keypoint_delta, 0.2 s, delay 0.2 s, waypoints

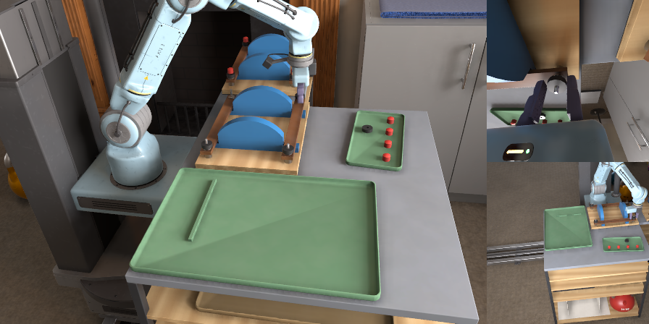R 124 595 1168, 0 100 0, 7 0 100, 34. Base. Camera 654, -4 58 82, 100 6 0

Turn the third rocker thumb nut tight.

R493500498525500500473500501 B500500500
